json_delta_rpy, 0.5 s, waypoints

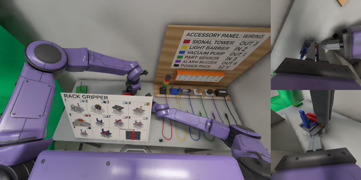R 454 15 871, 47 77 -42, 85 -52 0, 0. L 495 21 924, -1 0 -100, -89 -46 1, 12. Base. Head 1 58. Camera 119 2 1538, 54 1 -84, 3 -100 0

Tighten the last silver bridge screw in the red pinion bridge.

{"right": {"position": {"x": 0.3, "y": -0.3, "z": -3.4}, "rotation": {"roll": -0.7, "pitch": 0.3, "yaw": 0.2}}, "left": {"position": {"x": 2.7, "y": 1.3, "z": -0.2}, "rotation": {"roll": 0.0, "pitch": 0.0, "yaw": 16.9}, "grip": 0.00}}
